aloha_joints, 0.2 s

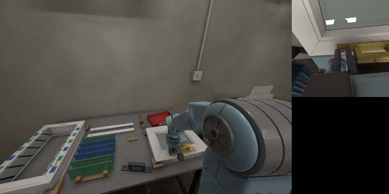R joints 6 1 -4 132 -14 54 -32, 368 -53 64, 1 0 -100, 13 -99 0, 12. Torso joints 354. Camera 30 165 557, 90 -20 -40, -22 -98 0
[0.102, 0.026, -0.071, 2.302, -0.245, 0.937, -0.551, 0.17, 0.354]

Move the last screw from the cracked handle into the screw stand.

[0.090, 0.030, -0.081, 2.296, -0.250, 0.939, -0.118, 0.17, 0.354]
